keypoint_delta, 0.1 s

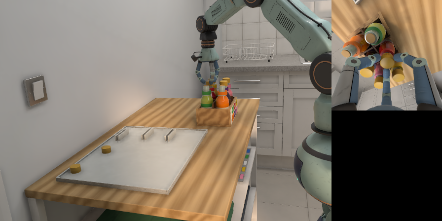R 176 296 1455, 0 100 1, -17 -1 99, 36, tips 0 -25 145, 22 14 146, -24 13 145. Base. Camera 478, -2 28 96, 100 8 0

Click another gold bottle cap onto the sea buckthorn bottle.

R493478495502499493500499507t500495501i503502500m498502501 B500500500
